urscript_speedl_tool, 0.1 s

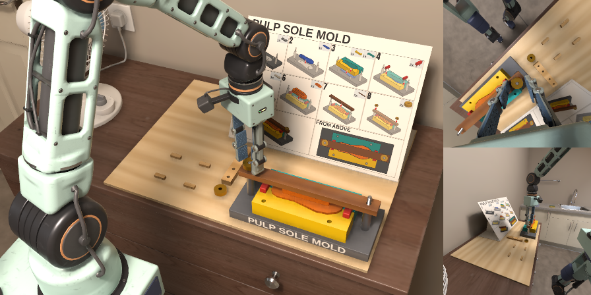R -1 755 805, -1 100 0, -58 0 82, 41. Base. Camera 896, -5 67 74, 100 8 0

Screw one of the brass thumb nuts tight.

speedl(in_tool([0.000, 0.000, 0.000, -0.01, 0.00, 0.70]), a=5)
rq_move(220)
set_base([0.000, 0.000, 0.00])
